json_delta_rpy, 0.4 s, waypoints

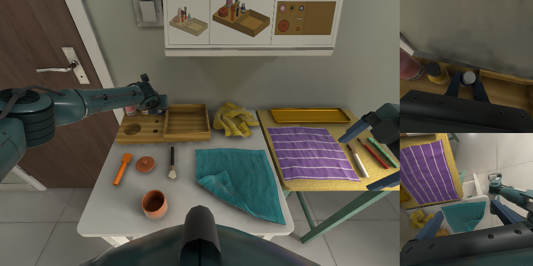R 348 -354 206, 9 17 -98, -100 0 -9, 110. L 726 176 58, 65 3 -76, 6 -100 1, 26. Base. Head 0 46. Camera 110 0 537, 70 0 -72, 0 -100 0

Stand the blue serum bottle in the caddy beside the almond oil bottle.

{"left": {"position": {"x": -1.0, "y": -0.2, "z": -2.1}, "grip": 0.37}, "head": {"pan": 0.0, "tilt": -0.1}}
